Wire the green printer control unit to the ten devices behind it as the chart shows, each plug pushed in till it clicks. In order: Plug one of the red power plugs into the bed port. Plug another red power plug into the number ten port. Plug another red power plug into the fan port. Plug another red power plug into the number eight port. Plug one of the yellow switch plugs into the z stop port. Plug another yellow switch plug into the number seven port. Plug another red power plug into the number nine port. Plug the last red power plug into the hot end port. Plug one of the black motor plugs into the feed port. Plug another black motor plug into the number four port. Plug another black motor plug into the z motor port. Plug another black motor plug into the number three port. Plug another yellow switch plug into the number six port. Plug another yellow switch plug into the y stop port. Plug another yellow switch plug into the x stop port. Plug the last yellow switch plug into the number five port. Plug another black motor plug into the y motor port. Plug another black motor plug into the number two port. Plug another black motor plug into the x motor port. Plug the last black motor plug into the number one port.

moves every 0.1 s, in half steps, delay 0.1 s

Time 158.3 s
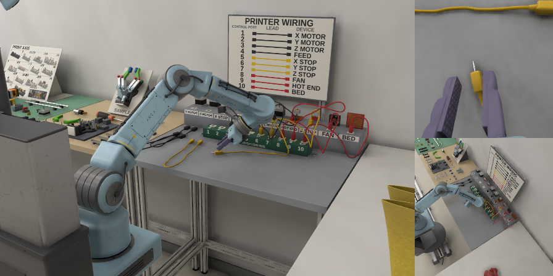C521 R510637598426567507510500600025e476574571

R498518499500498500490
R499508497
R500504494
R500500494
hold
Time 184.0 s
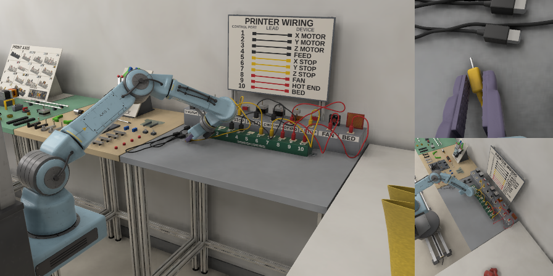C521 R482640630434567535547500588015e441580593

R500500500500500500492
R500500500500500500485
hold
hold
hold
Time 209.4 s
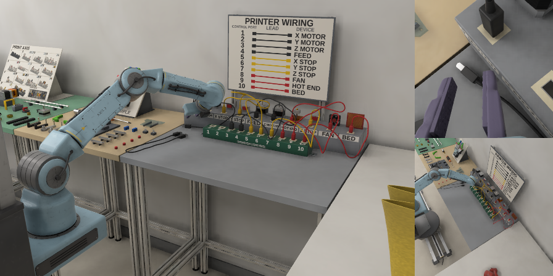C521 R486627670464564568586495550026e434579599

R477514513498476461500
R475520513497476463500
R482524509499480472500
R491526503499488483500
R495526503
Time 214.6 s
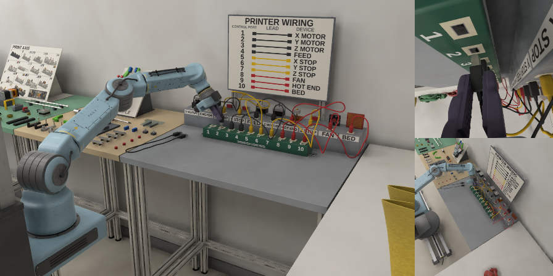C521 R515624642553579468553499585011e421592614

R501508498
R500508500
R500510500
R500514500
R499518502
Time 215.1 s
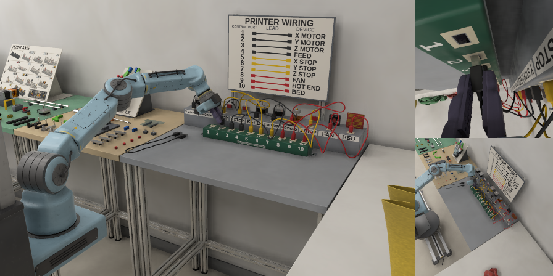C521 R516626642553579469553498585011e420592614

R499522502
R499522502
R499524502
R499526502
hold
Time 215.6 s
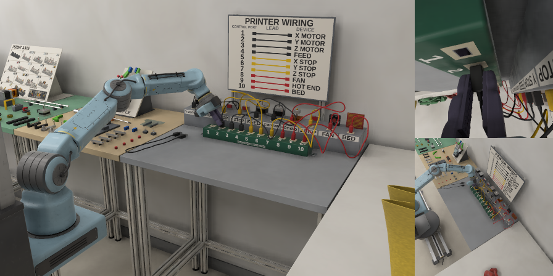C521 R516629642554578469553498585011e419593615

hold
R499512502
R499506502
R499502502
R499498502
hold
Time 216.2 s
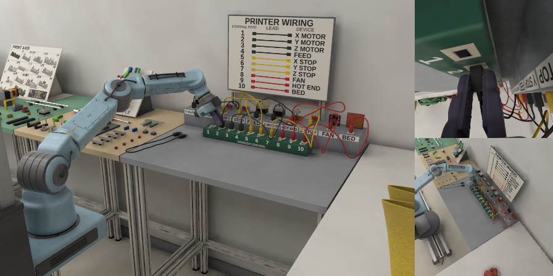C521 R516629642553579469553498585011e420593615

hold
R499506502
R499512502500498500511
R499506502
R500498500
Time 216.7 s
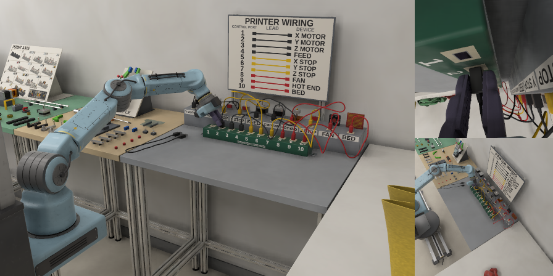C521 R516630642553579469552498585022e419593615

R500488500
R499494502
R496490507
R489478509
R484462511
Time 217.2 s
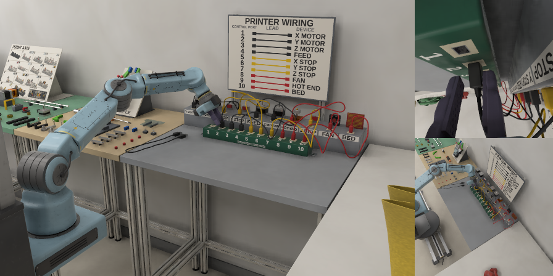C521 R515627643553579469552498585022e420592615

R482450511
R481446506504500501500
R483452501509500503500
R476466490527502509500
R467480479541502516500e451420475
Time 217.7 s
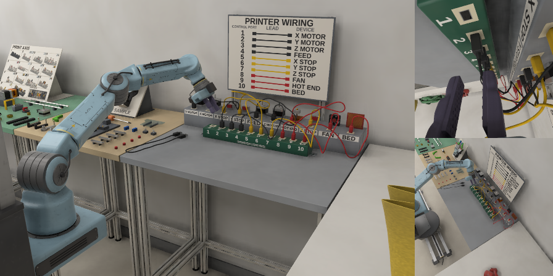C521 R509614644551583477553491585022e416582611

R459490472551504517512e444410465
R456498473558508517500e448408453
R454498472562510516500
R452496474562514516500
R449496470564520517500
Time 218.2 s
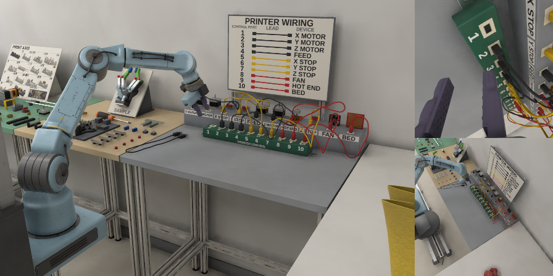C521 R497613637538590522562458566034e402558598

R445494469568524518500
R451496471562528516500
R461498479552530515500
R468498487544530514500
R472498491542530514500
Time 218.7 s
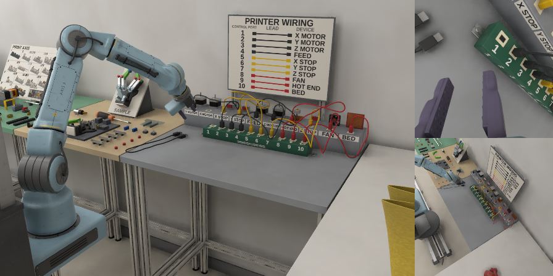C521 R485612630537573557581444520034e397541578

R473506498541534516500
R478516503541542522500
R480520508541546524500e467510529
R479526512537554529500e455520548
R478536516536566537500
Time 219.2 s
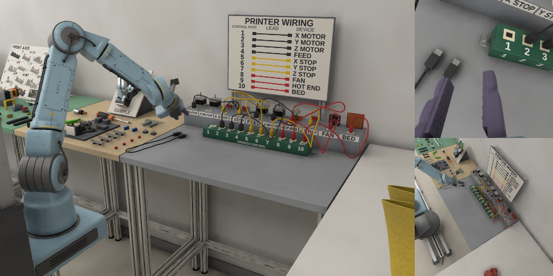C521 R479617631549559564587464467034e390540579

R482544509530568544500
R485544506520558542500
R491534503511540531500
R493524502504524518500
R496512501502510507500
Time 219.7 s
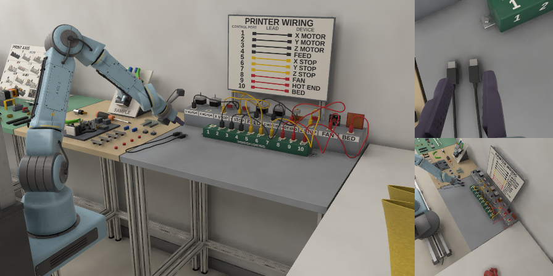C521 R475627633555566550568499427034e389542582

hold
R500500500
hold
R502500501500500500489
R503506505
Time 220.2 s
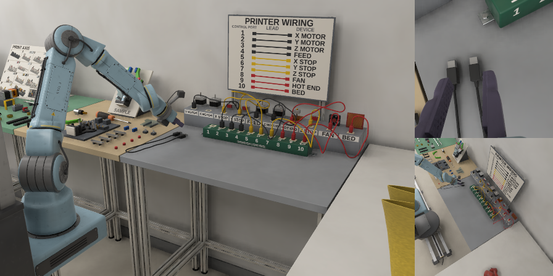C521 R475627633556567550567500426031e389543583

R505514510499500502500
R507526517499502502500
R510536520
R506544521
R503544509
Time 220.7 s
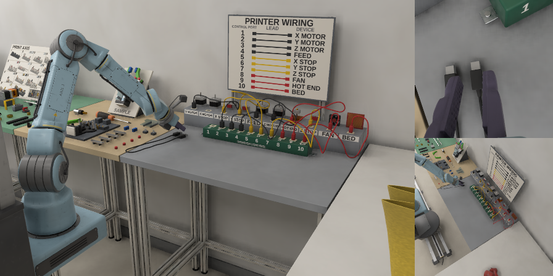C521 R477635637555567549566500425023e390549591

R501534503
R500524500500500500495
R500512500
R497504503
hold
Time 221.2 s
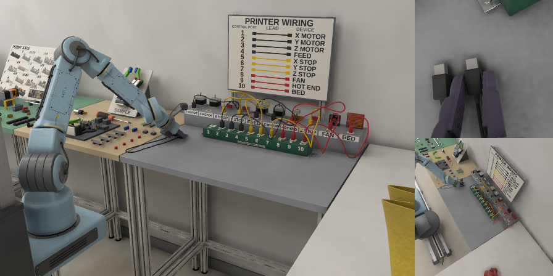C521 R477640638556567549566500425018e389554597

hold
R500500500500500500481
hold
hold
hold
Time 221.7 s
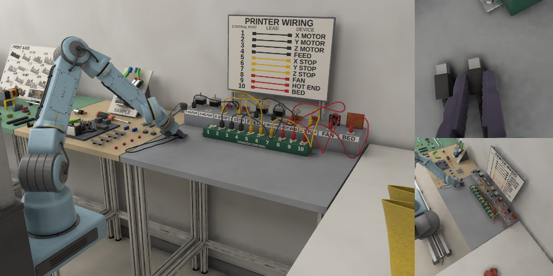C521 R477640638556567549566500425015e389554597

hold
hold
R497494495
R493486489
R490478486498498499500
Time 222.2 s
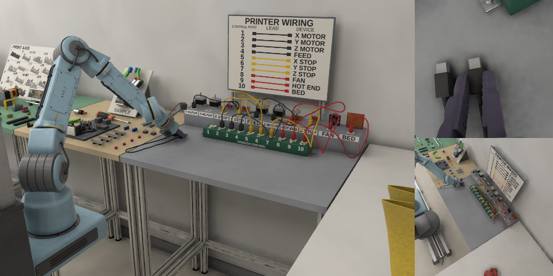C521 R477639637556567549566500425014e389553596

R492472487493492496500
R495464490483480488500
R497458497473466479500
R500456500463450471500
R502454501456436462500
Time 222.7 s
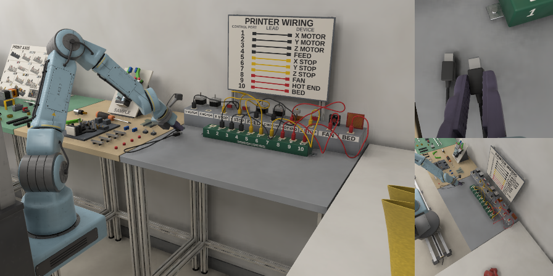C521 R475629635553569549581476446014e388545586

R502452501451430458500
R500452500449426456500
R503452499450424454500
R503454499452424455500
R502454501452424453500
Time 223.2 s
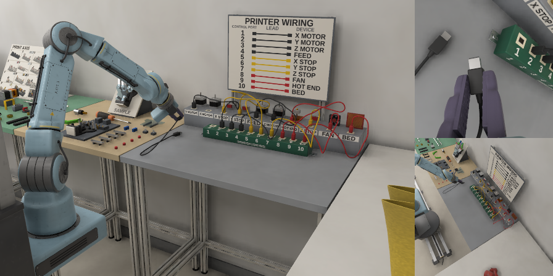C521 R475616635548571552571434525014e390539576

R503454499454424453500
R503458499455422451500
R503466499457424452500
R503476499459424453500
R504484501459422453500
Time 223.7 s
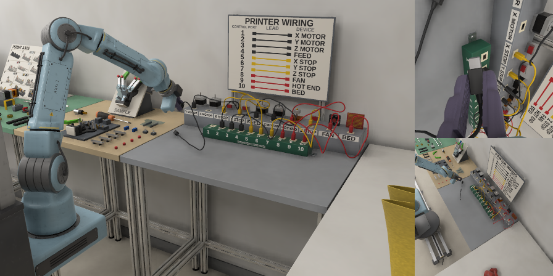C521 R476607635542572554507438578014e392535569

R507494504461422451500e522498490
R512500515463424452500
R521502532465426453500
R531502546470434456500
R540502564477448467500
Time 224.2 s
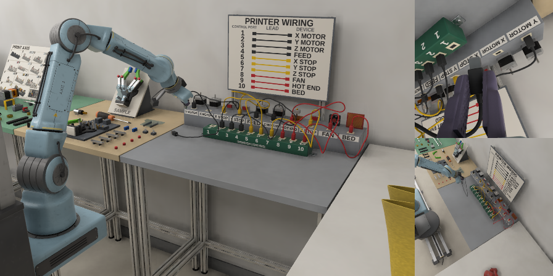C521 R481605641536575556426486566014e401537569

R548502579485464476500
R555502590492480487500
R553502587499492496500
R551502582
R544506571
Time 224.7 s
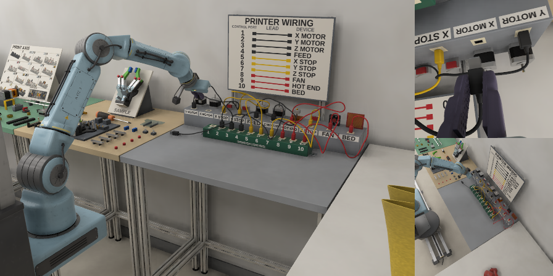C521 R494606663534575557414499551014e414552586

R532512555
R524524542
R513534523
R505540510e503520516
R501532503e499512510
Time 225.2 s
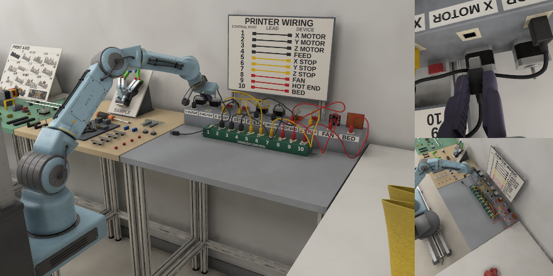C521 R500613673534575557414499552014e420562594

R500520500
R501510498
hold
hold
hold
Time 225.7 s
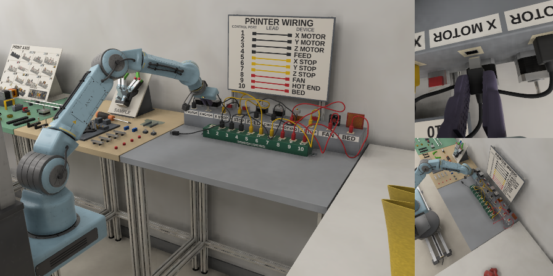C521 R500616673534575557415499552014e420563595

hold
R499502497501500498500
R499504496503500497500
R499506496
R501508498
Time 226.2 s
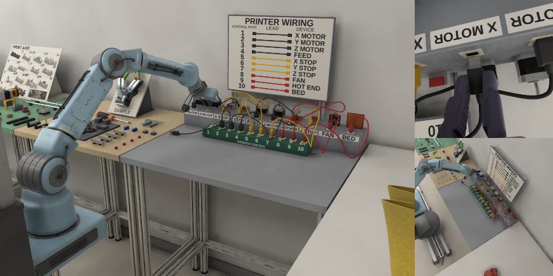C521 R500616672535573558415500552014e420562594

R499510502
R500512500
R500514500
R500518500
R500522500
